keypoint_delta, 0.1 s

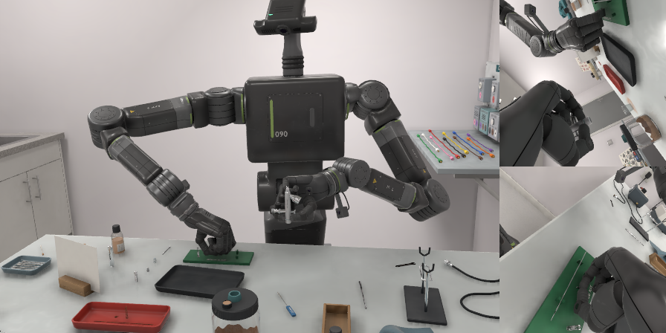R -98 493 1056, 6 100 0, 99 -6 -9, 0, tips 17 39 106, 19 51 108, 7 43 69, -10 41 61, -21 40 56. L 63 350 930, -37 24 -90, 92 0 -38, 0, tips 18 -35 106, 19 -54 108, 7 -45 63, -10 -43 56, -22 -42 51. Base. Camera 502, -1 24 97, 100 4 0

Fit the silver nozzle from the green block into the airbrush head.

R501504500500499499500499499t500501499i500498499m500500500r500500500l500500500 L500500500t503480489i505521482m500500500r500501501l501500500
